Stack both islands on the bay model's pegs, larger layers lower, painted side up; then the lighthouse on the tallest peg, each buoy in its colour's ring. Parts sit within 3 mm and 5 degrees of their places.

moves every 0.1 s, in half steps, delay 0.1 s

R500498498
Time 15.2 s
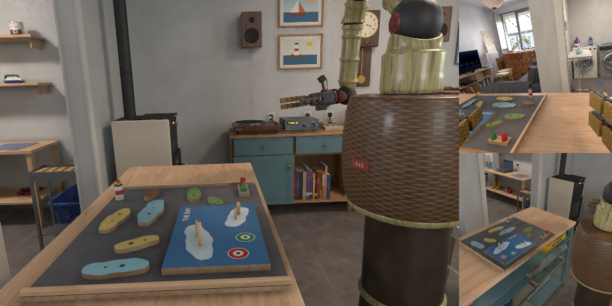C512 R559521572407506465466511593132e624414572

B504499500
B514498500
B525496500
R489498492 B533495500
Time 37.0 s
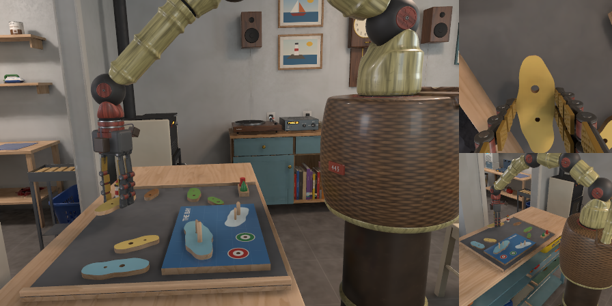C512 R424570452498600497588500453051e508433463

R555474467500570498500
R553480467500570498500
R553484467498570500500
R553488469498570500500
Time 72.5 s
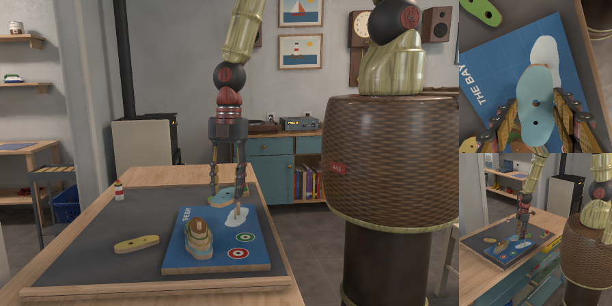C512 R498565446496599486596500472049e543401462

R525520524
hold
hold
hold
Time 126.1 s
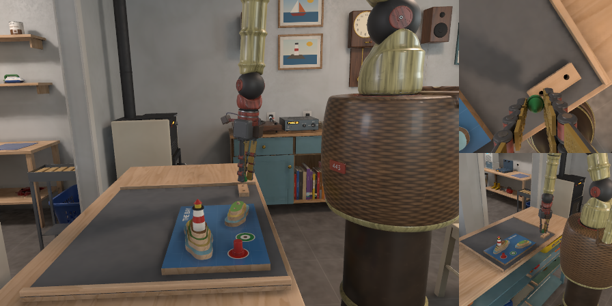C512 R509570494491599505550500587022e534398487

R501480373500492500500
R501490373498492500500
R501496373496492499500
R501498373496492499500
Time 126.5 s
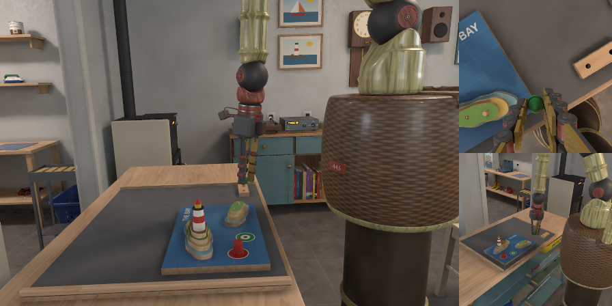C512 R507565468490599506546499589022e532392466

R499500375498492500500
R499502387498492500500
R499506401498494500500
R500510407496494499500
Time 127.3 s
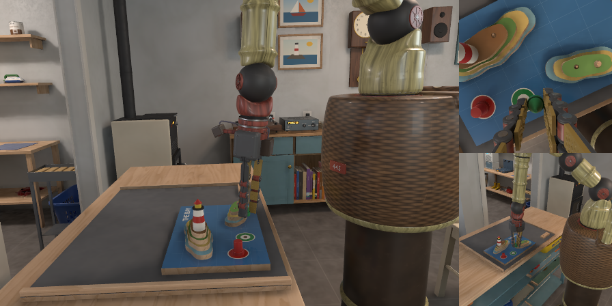C512 R506570421490599505537499593022e531398428

R503518496
R503504504
hold
hold
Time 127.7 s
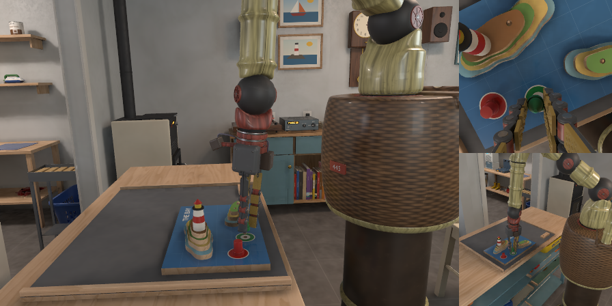C512 R505575417491599504537500593022e530402425

hold
hold
hold
R505504509
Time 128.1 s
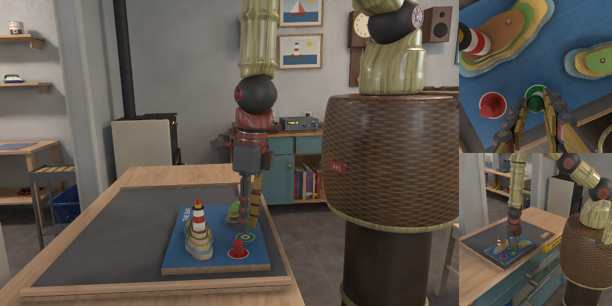C512 R506575417491599504537500593022e530403425

R505506511498500500500
hold
R503502506
R505500505500500500500
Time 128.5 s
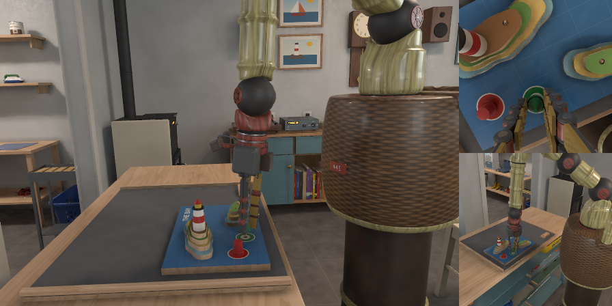C512 R505576417491600503537500593022e529403425

R505500505
hold
hold
hold
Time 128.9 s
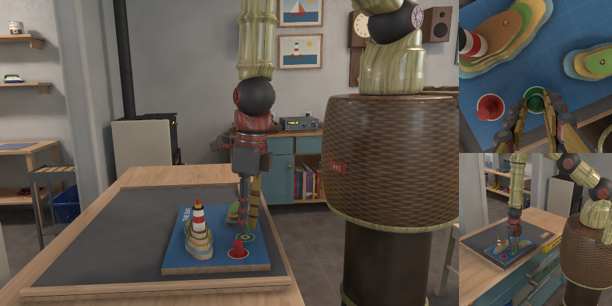C512 R505576417491600503537500593022e529403425

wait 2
R507504507
R509506507
R507508505
R503506504
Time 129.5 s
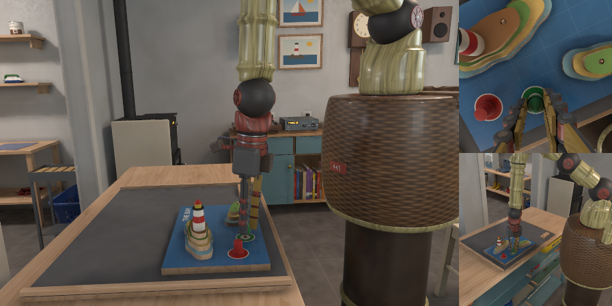C512 R506577418492600504537500593022e528404425

R505508505
R505508505
R507510505500500500500
R505508505
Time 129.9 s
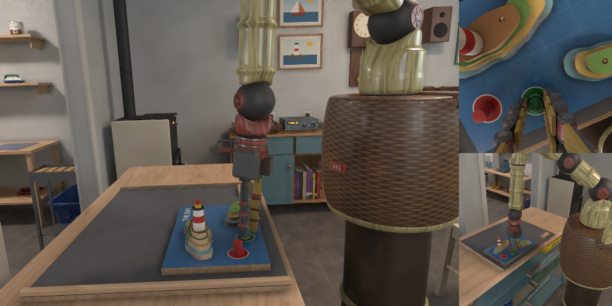C512 R506579418492600504537500593022e528406425

R505508507
hold
R505502505
hold
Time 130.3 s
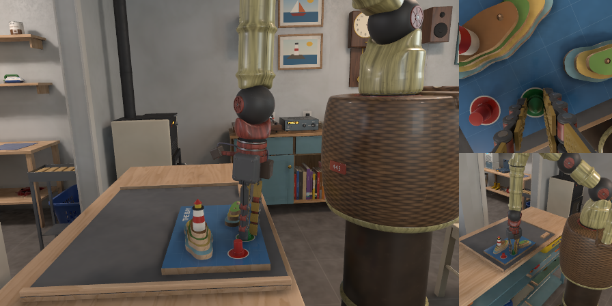C512 R506580418492600504537500593022e527407424

hold
R505500505500500500531
hold
hold
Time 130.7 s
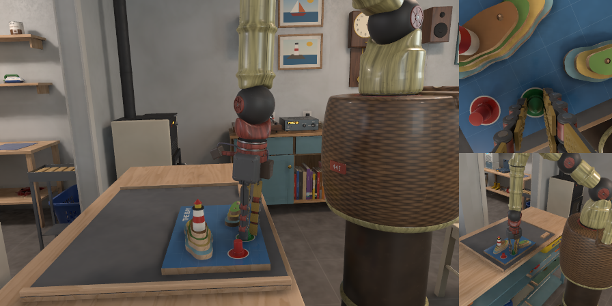C512 R506580418492600504537499593022e527407424

hold
hold
hold
hold
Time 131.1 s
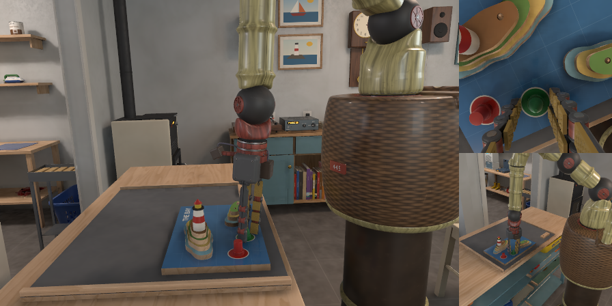C512 R506580418492600504537499593044e527407424

hold
R505498505
R505486505
R505468505500500502500
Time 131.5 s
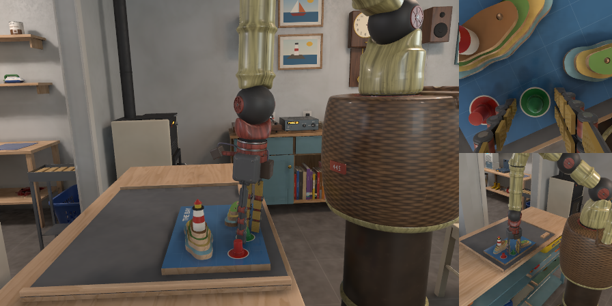C512 R506580418492600504537499593053e527407424

R507450505503500508500
R509440505504500515500
R511436506509500521500
R513440506514500532500e559464470
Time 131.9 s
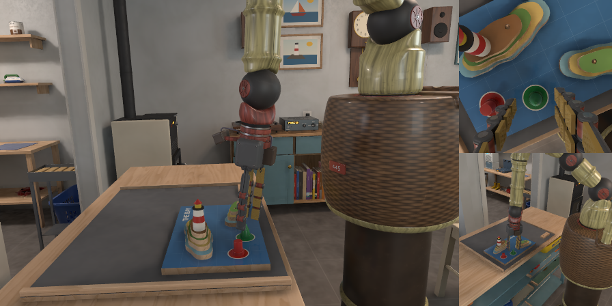C512 R506570418486599506537500593053e534398425

R512444504517500541500
R508444499516500547500
R508438499518500549500
R510442501517500541500
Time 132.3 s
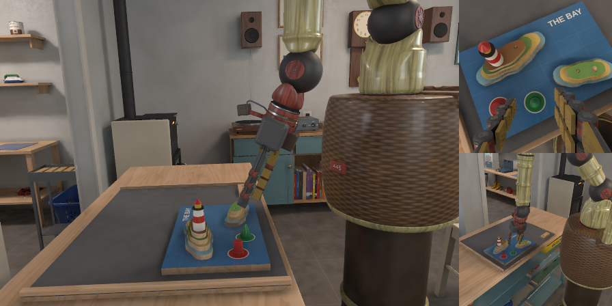C512 R508558417459590516536500593053e548391417

R508452503512500528500
R505472507508502515500
R501488506503502506500
R499498504
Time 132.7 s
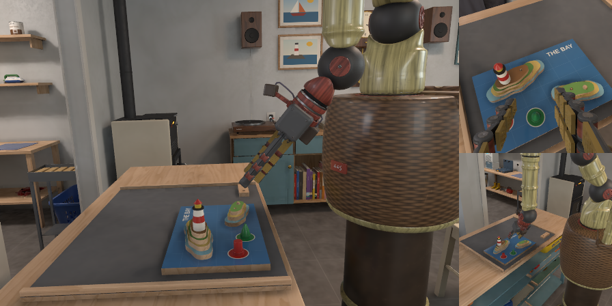C512 R510548417441577523536500593053e558390410

hold
hold
hold
hold
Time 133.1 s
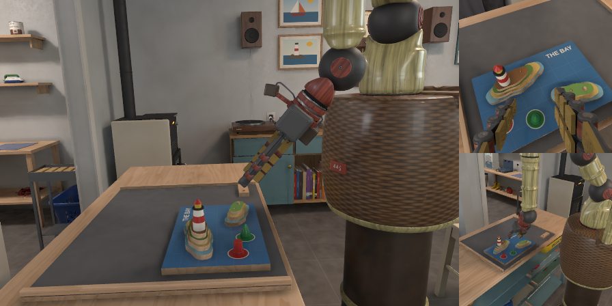C512 R509548417441577524537500593053e558390409

R501498506
hold
hold
R501496504
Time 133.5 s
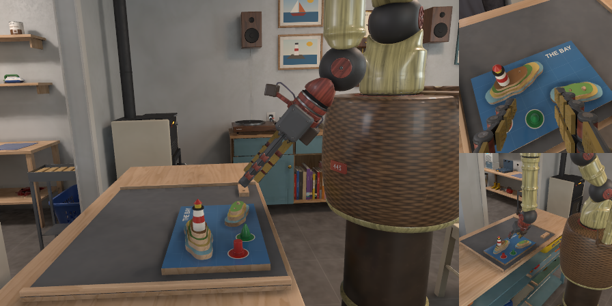C512 R509548417441577524537500593053e558390410

hold
hold
hold
hold
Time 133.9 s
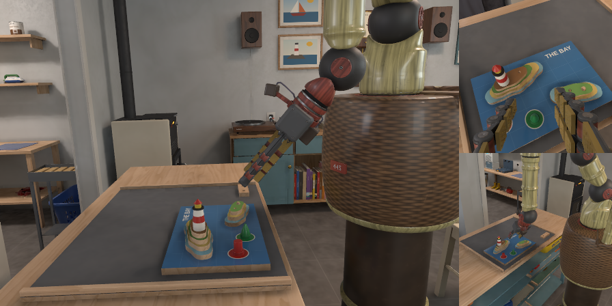C512 R509548417441577524537500593053e558390410

hold
hold
hold
hold
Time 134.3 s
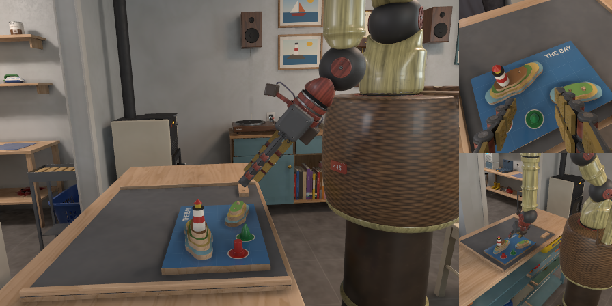C512 R509548417441577524537500593053e558390410

done
